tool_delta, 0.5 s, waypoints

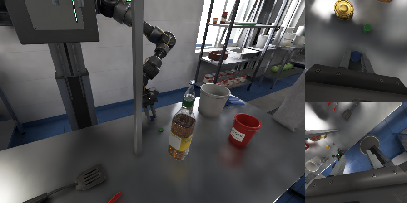R -253 -9 535, 0 100 0, -100 0 -1, 62. L 19 512 669, 32 87 -38, -76 0 -65, 31. Camera 533, 2 52 85, 100 -5 0

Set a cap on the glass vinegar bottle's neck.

R500500500 L517496472500500500470
